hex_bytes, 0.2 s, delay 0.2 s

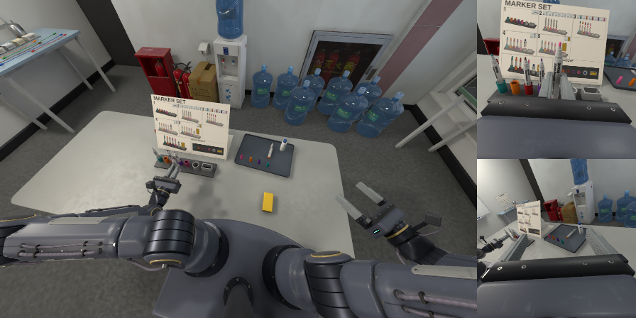R 354 471 192, -48 11 87, 86 24 45, 110. L -295 641 388, 20 5 98, 98 0 -20, 14. Base. Head 14 56. Camera 759, 0 83 56, 100 0 0

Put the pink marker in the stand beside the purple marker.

8008008008008008000007FF80F965800800800FFF800800800800800
